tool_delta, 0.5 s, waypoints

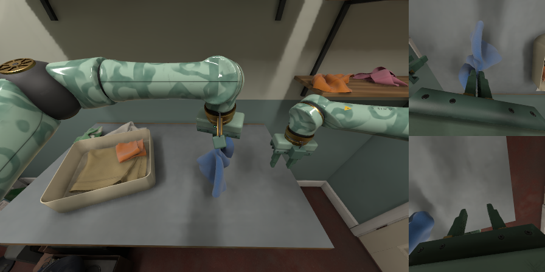R 274 389 308, 0 100 0, 100 0 -9, 45. L 46 287 305, 8 97 23, -95 1 31, 6. Base. Head 0 40. Camera 556, 0 64 77, 100 0 0

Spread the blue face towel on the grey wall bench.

R491493503500500498500 L550494534498515489499
